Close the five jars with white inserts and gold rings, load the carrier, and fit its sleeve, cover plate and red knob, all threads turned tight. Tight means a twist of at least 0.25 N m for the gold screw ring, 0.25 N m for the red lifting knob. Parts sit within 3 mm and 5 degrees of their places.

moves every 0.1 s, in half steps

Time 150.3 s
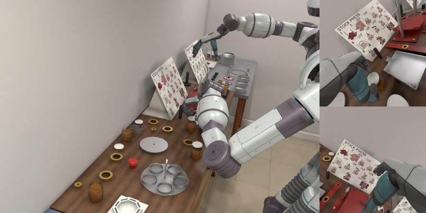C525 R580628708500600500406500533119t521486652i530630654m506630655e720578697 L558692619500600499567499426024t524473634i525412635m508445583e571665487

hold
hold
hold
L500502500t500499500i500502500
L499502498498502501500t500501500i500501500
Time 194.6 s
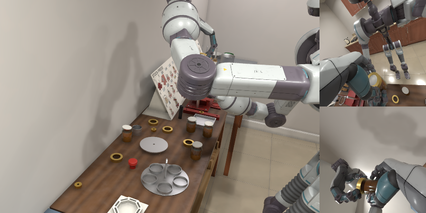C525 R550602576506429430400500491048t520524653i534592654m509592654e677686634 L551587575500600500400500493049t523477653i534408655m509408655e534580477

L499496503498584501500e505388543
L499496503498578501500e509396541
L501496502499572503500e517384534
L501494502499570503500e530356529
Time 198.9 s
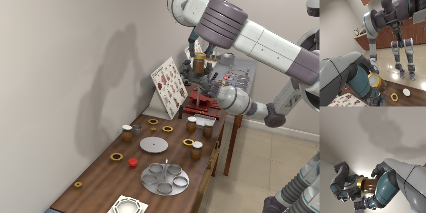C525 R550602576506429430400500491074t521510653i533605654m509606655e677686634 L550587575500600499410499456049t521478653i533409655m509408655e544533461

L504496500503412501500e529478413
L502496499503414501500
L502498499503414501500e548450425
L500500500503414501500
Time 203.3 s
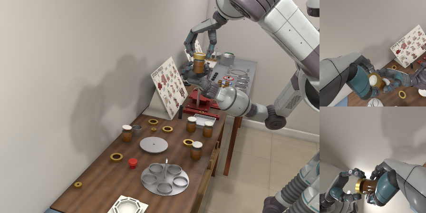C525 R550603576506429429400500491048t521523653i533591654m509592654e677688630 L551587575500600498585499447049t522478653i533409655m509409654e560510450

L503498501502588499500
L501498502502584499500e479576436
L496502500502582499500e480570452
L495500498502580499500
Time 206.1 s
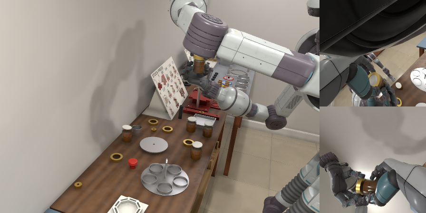C525 R550603576505429430400501492048t520522653i533590654m508591654e677688630 L551588575501600501418500557049t524477653i533408655m508408654e538547485

L498496501498532501500t497465491i499519496e520438516
R500502500500500500500 L500500500500494500500e495514496
hold
Lt494466490
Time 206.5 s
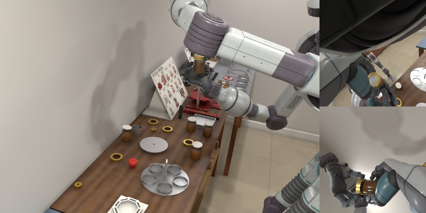C525 R550604577504429429400502493048t520522653i533590654m509591654e678688630 L551588575501600501417500556049t523477653i534408655m508408654e538547485

hold
hold
L505500504500510500500e503492505
R503498501 L503498501500518500500e509474511
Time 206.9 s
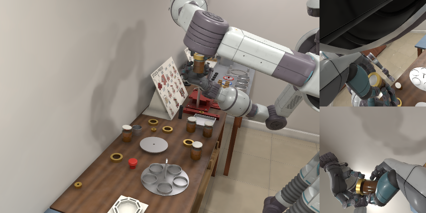C525 R550603577504429430400501493047t519522653i533589654m509591654e677688630 L551588575501600501419500559049t523477653i534408655m508408654e538546485

L500498500500516500500
Rt507536490
hold
hold
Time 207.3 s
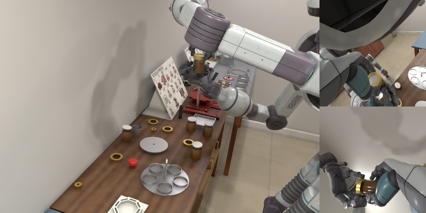C525 R550603577503429429400501494048t519522653i533589654m509591654e678688630 L551588575501600501421500562048t523477653i534408655m508408654e539543486

Rt506528494i499487497m500486496 L500496500500496500500
Rt502510499i500496499m500495499 L501498502500490500500e502494495
Rt499500500i500501500m499500500 L500498500e502494495
R500502500t499500500m499501500 L500498500502500499500e501496497
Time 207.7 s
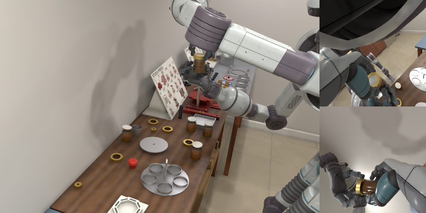C525 R550603577504429430400501493051t519520654i534590654m509592655e678688630 L551588575501600501418500557049t519477653i534409655m508408655e539542485

Rt499500500i499501500
R500504504t500500499i499501500m500501500
R500514516t500498499i500502500m500503500
R499530530t501495499i500507500m500507500 L500498500500500500500t504465491i497517496
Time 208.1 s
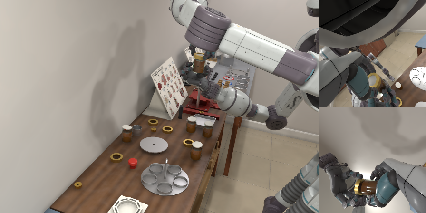C525 R550605579505429429400501492055t518518653i533593654m508594655e678688630 L551588575501600502419500558048t515477652i534410655m509407655e539542485

R496544543t502493500i500510500m501509500
R496550550t502493500i500511500m501511500 L498502497t506465491
R498546547t502492500i500511500m500511500 L482520485500492500500
R500532541t501495500i500507500m500507500 L465544469500484500500t507465491
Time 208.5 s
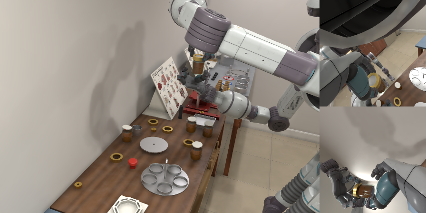C525 R549615588505429429400501492077t521509653i534606654m509607655e681689628 L549591573501600501416500555048t516477653i534410655m509407655e539544483

R505510543m500503500e508502493 L443568451500476500500e490538441
R515488556e512498500 L431582438500470500500e493542429
R530470579e519488526 L425590434500466500500t507465491e494546423
R539462600e522488531 L427592435500466500500e496552427
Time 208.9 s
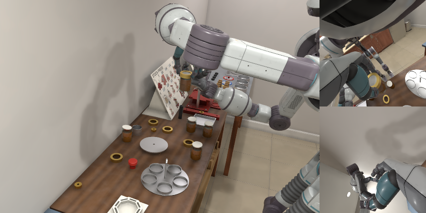C525 R553612602505430429400501492080t521507653i533608654m509608655e684688630 L534608560501600502406500535049t519478653i534410655m509408655e537553470

R543456611e517488527 L427590438498468501500e499550432
R542456614 L427588438498468501500e502546437
R541456612e509488525 L425592434500468500500e504546441
R539460607e503492517 L425594434500466500500e506546444
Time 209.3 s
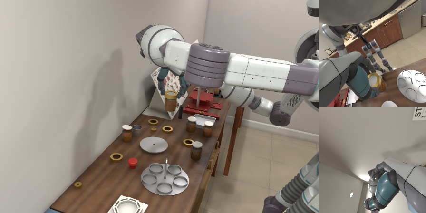C525 R562603626504430429400502492080t521507653i533608654m509608655e688685637 L519628547501600501401501513049t520478653i534410655m509408654e537563457

R531466586 L425590434499466503500e507544450
R523476563 L427590435499468503500e508544457
R514486533 L428590437498468501500e507544464
L426590436500468500500e506544469
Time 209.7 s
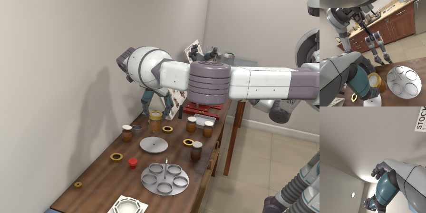C525 R566599637505430429400501492080t521507653i533608654m509608655e689682642 L504647534501600500401501489049t520478653i534410655m509408654e539573448

L425592434501468502500e506544474
L425590434499466503500t506464491e506544478
L426588436499466503500e505542488
L428592437498468501500e503548496
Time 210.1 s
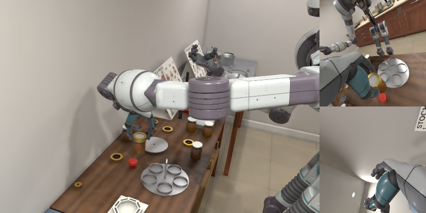C525 R566599637505429429400501492080t521507653i533608654m509608655e689683641 L490664521501600500405501468049t521478653i534409655m509408654e540583444

L428590439499468503500e502548503
L431588445499470503500e501548511
R500500500 L449570457501478502500e501538513
L470552475501486502500
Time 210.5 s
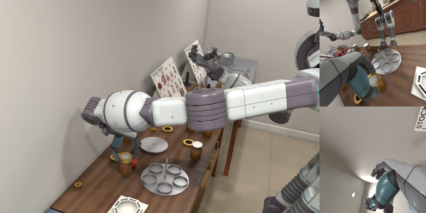C525 R566599637505429429400501492080t521507653i533608654m509608655e689683641 L476684509501600500414501448049t522478653i534409655m509409654e540593447

L485526490
L494512497499498503500
hold
hold
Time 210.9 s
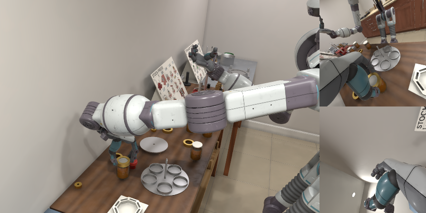C525 R566599637505429430400501492080t521507653i533608654m509608655e689683641 L474687508500600500416500446049t522478653i534409655m509409654e540595448

hold
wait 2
Lt502464491m500516495
hold
R503500501 L501498502
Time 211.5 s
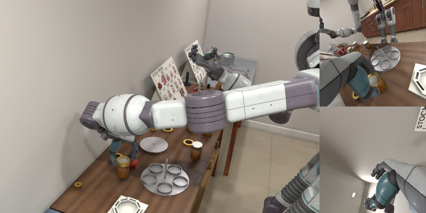C525 R566599637505429430400501492080t521507653i533608654m509608655e689683641 L474687508500600500415500447049t522478653i534409655m509409654e540595448

hold
R503498501 L503496501
hold
L500498500
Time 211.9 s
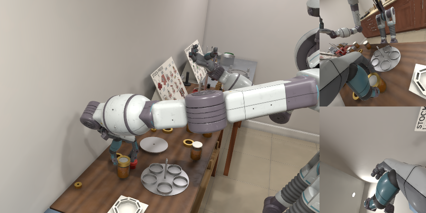C525 R566598637505429430400501492080t521507653i533608654m509608655e689683641 L475686508500600500415500447049t521478653i534409655m509409654e540595447

hold
hold
L500508500
R500500500 L500520500
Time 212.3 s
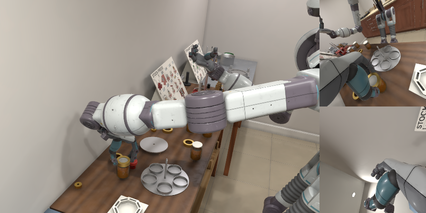C525 R566598637505429430400501492080t521507653i533608654m509608655e689683641 L475687508500600500415500447049t521478653i534409655m509409654e540595448

L500526500497500499500
L501520502
L501508502
hold
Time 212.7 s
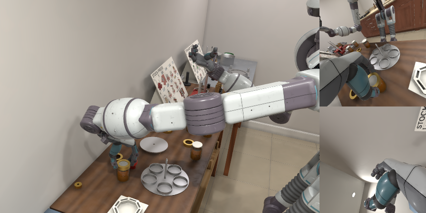C525 R566599637505429430400501492080t521507653i533608654m509608655e689683641 L475691508501600499415500447049t521478653i534409655m509409654e540598449

L499500498
L499500498
hold
L500502500t502472494i498513497m500513496
Lt501491499i499505499m500504499
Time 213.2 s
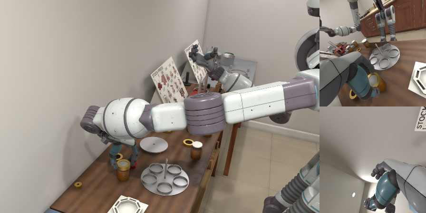C525 R566599637505429430400501492080t521507653i533608654m509608655e689683641 L475691508500600499415500447049t521478653i534409655m509408654e540598450

Lt500501500i500499500m500499500
hold
Li500499500
Lt500501500m500499500
Lt500502500i500497500m500497500
Lt500505500i500493500m500493500
Lt500507500i500490500m500490500
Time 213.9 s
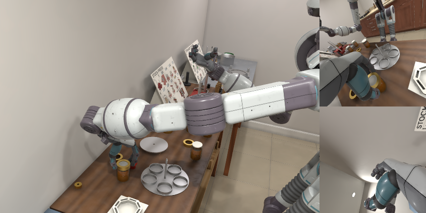C525 R566599637505429430400501492080t521507653i533608654m509608655e689683641 L475692508500600499415500447058t521482653i534404655m509403655e540598450

hold
Lm500497500
Lt500501500
L500494500
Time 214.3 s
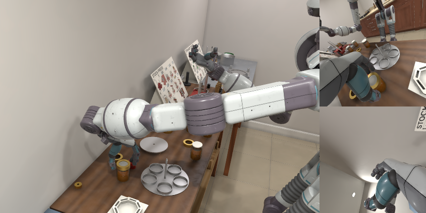C525 R566599637505429430400501492080t521507653i533608654m509608655e689683641 L475692508500600499415500447071t521488653i534397655m509397654e540598450

L501472502500498500500e500480488
L503448510500494500500e500466479
L516442546500480500500e503464473
L533454585502466499500e506474474
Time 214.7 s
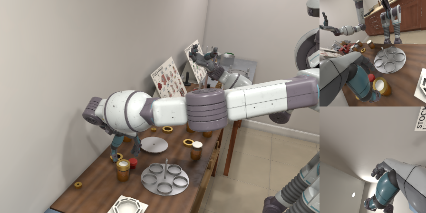C525 R566599637505429430400501492080t521507653i533608654m509608655e689683641 L477682514500600499421499439071t521488653i534397655m509397655e540593446

L539474608502456499500e504484479
L535488618502452499500e502490492
L527500622502450499500e498498508
L511498627503452501500e493496524
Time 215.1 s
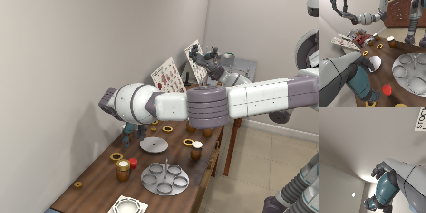C525 R566598637505429430400501492080t521507653i533608654m509608655e689683641 L483680538501600499446499416071t521488653i534397655m509397655e540590445

L497500627503454501500e488498543
L486504627503456501500e485500559
L471500626503458501500e483498573
L463500623501460502500e485498584
